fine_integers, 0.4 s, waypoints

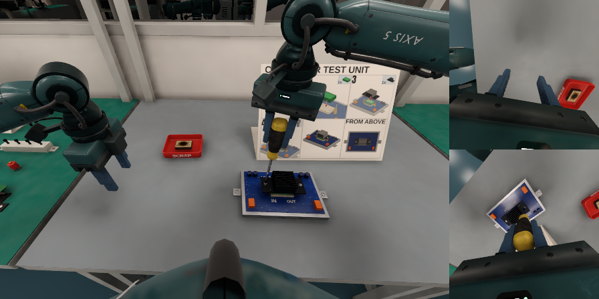R 406 -108 1006, 0 0 -100, 45 89 0, 29. L 381 245 921, 0 0 -100, 100 -4 0, 56. Base. Head 0 43. Camera 112 0 1249, 73 0 -68, 0 -100 0
40645,-10820,100584,7285,30523,-44,2878,38056,24525,92083,22651,21713,-11,5623,0,0,0,-2,7504

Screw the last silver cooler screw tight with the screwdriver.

40748,-10705,99977,20283,24036,-53,0,38113,24481,92107,22562,21858,-24,5623,-4,3,5,3,7495
